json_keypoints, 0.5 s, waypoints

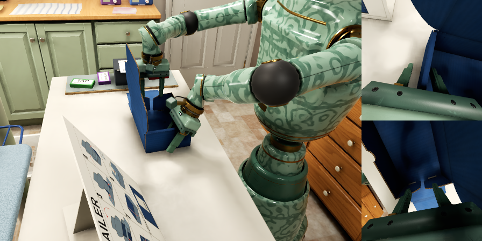R 531 -113 83, 0 0 -100, 100 -2 0, 54. L 518 104 25, 51 7 -85, 9 -100 -3, 44. Base. Camera 691 795 606, -24 -79 -57, -97 25 6
{"right": {"points": [530.5, -112.6, 203.0, 493.7, -112.4, 82.9, 567.6, -113.8, 83.0]}, "left": {"points": [456.1, 95.3, 127.4, 520.8, 72.1, 23.9, 515.1, 135.8, 25.9]}, "base": [0.0, 0.0, 0.000]}

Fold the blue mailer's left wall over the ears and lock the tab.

{"right": {"points": [531.2, -112.1, 195.3, 492.8, -112.7, 75.7, 567.2, -114.3, 75.0]}, "left": {"points": [454.6, 87.3, 113.6, 524.5, 83.8, 11.0, 513.2, 146.0, 21.2]}, "base": [-0.3, -0.2, 0.001]}
